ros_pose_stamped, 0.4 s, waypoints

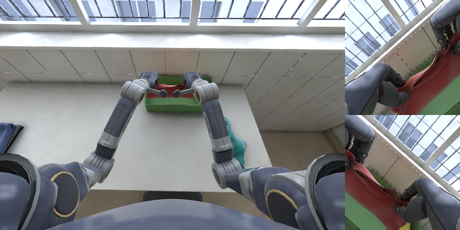R 591 -74 994, 40 7 -92, 90 17 40, 6, tips 18 32 125, 23 53 127, 5 53 127, -12 46 120, -28 49 110. L 591 90 996, 40 -8 -91, -90 18 -40, 6, tips 18 -32 125, 23 -53 127, 2 -53 127, -13 -48 122, -28 -49 109. Base. Head 0 58. Camera 103 0 1485, 53 0 -85, 0 -100 0
right_pose: {position: {x: 0.5907, y: -0.0740, z: 0.9943}, orientation: {x: 0.625, y: 0.753, z: 0.158, w: 0.132}}
right_gripper: {position: 0.0058}
right_thumb: {thumb_x: 0.0179, thumb_y: 0.0325, thumb_z: 0.1248}
right_index: {index_x: 0.0227, index_y: 0.0535, index_z: 0.1266}
right_middle: {middle_x: 0.0050, middle_y: 0.0530, middle_z: 0.1270}
right_ring: {ring_x: -0.0120, ring_y: 0.0461, ring_z: 0.1202}
right_little: {little_x: -0.0280, little_y: 0.0492, little_z: 0.1096}
left_pose: {position: {x: 0.5911, y: 0.0898, z: 0.9956}, orientation: {x: -0.620, y: 0.757, z: -0.159, w: 0.131}}
left_gripper: {position: 0.0060}
left_thumb: {thumb_x: 0.0179, thumb_y: -0.0320, thumb_z: 0.1249}
left_index: {index_x: 0.0226, index_y: -0.0534, index_z: 0.1266}
left_middle: {middle_x: 0.0022, middle_y: -0.0526, middle_z: 0.1271}
left_ring: {ring_x: -0.0128, ring_y: -0.0483, ring_z: 0.1222}
left_little: {little_x: -0.0281, little_y: -0.0490, little_z: 0.1093}
base: {forward: 0.0000, left: 0.0000, turn_left: 0.000}
head: {pan: 0.000, tilt: 1.011}

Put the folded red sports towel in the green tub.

right_pose: {position: {x: 0.7171, y: -0.0756, z: 0.9785}, orientation: {x: 0.625, y: 0.752, z: 0.161, w: 0.134}}
right_gripper: {position: 0.0004}
right_thumb: {thumb_x: 0.0195, thumb_y: 0.0681, thumb_z: 0.1086}
right_index: {index_x: 0.0185, index_y: 0.0309, index_z: 0.1167}
right_middle: {middle_x: 0.0050, middle_y: 0.0404, middle_z: 0.1206}
right_ring: {ring_x: -0.0117, ring_y: 0.0446, ring_z: 0.1194}
right_little: {little_x: -0.0275, little_y: 0.0495, little_z: 0.1096}
left_pose: {position: {x: 0.7187, y: 0.0884, z: 0.9801}, orientation: {x: -0.619, y: 0.757, z: -0.162, w: 0.134}}
left_gripper: {position: 0.0000}
left_thumb: {thumb_x: 0.0189, thumb_y: -0.0678, thumb_z: 0.1093}
left_index: {index_x: 0.0189, index_y: -0.0298, index_z: 0.1156}
left_middle: {middle_x: 0.0047, middle_y: -0.0399, middle_z: 0.1203}
left_ring: {ring_x: -0.0129, ring_y: -0.0476, ring_z: 0.1213}
left_little: {little_x: -0.0280, little_y: -0.0489, little_z: 0.1093}
base: {forward: 0.0000, left: -0.0001, turn_left: 0.000}
